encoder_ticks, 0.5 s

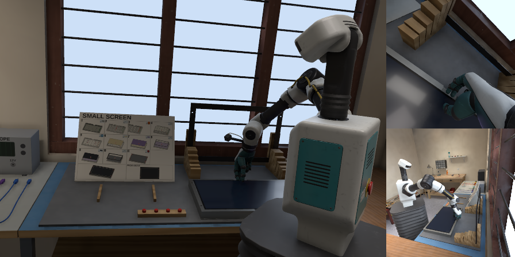R joints -44 128 89 -71 33 -122, 428 -422 875, -27 26 -93, 67 -64 -37, 22, tips 15 28 125, 24 66 125, 6 66 125, -10 40 66, -21 39 59. Torso joints 317. Base. Camera -171 829 1433, 56 -79 -25, -80 -59 8
1545,3501,3065,1239,2427,664,22,15,28,125,24,66,125,6,66,125,-10,40,66,-21,39,59,317,0,0,2048

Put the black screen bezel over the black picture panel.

1545,3513,3079,1229,2422,690,22,15,28,125,23,66,125,6,65,125,-10,40,66,-21,39,59,317,0,0,2048
